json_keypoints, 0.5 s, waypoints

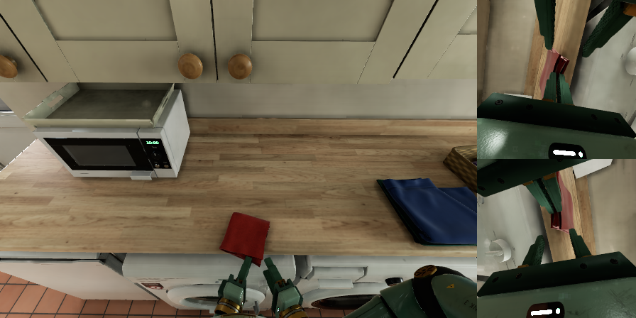R 280 -89 923, 90 33 -28, 30 1 96, 49. L 295 -28 925, 90 -38 -18, -20 0 -98, 4. Base. Head 0 46. Camera 99 0 1583, 70 0 -72, 0 -100 0
{"right": {"points": [171.4, -128.7, 956.2, 269.4, -89.5, 889.5, 289.8, -89.0, 955.5]}, "left": {"points": [186.7, 18.1, 946.8, 292.8, -28.0, 912.7, 297.7, -28.0, 936.6]}, "base": [0.0, 0.0, 0.000], "head": [0.001, 0.799]}

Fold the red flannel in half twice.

{"right": {"points": [174.1, -128.5, 954.7, 271.7, -87.3, 888.5, 291.7, -86.7, 954.5]}, "left": {"points": [184.9, 18.1, 947.5, 291.5, -28.1, 915.5, 295.5, -28.1, 935.1]}, "base": [0.1, 0.0, 0.000]}
